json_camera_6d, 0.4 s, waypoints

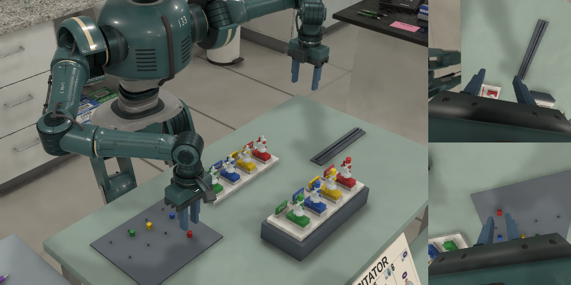R -59 187 1342, -1 83 55, -68 40 -62, 25. L 266 -178 1663, -2 84 54, 73 38 -57, 60. Base. Camera 946, 1 -84 -55
{"right": {"position": [-0.059, 0.187, 1.342], "rotation": [0.734, 0.385, -0.560, -0.679, 0.398, -0.617], "gripper": 0.025}, "left": {"position": [0.266, -0.178, 1.663], "rotation": [0.683, -0.383, 0.621, 0.730, 0.382, -0.567], "gripper": 0.060}, "base": [0.000, 0.000, 0.000]}

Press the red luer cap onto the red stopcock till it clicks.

{"right": {"position": [-0.058, 0.194, 1.346], "rotation": [0.734, 0.382, -0.561, -0.679, 0.396, -0.618], "gripper": 0.025}, "left": {"position": [0.266, -0.178, 1.663], "rotation": [0.684, -0.384, 0.621, 0.730, 0.382, -0.567], "gripper": 0.060}, "base": [0.000, 0.000, 0.000]}
